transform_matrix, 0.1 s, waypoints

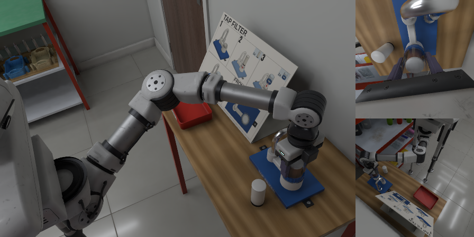R 794 -165 120, 0 -1 -100, 100 2 0, 56. Camera 394 -480 840, 21 66 -72, 89 -44 -14
matrix: -0.022 1.000 0.004 0.794 1.000 0.022 -0.005 -0.165 -0.006 0.004 -1.000 0.120; gripper: 0.056

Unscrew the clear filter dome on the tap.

matrix: -0.026 1.000 0.010 0.794 1.000 0.026 0.000 -0.166 0.000 0.010 -1.000 0.122; gripper: 0.047
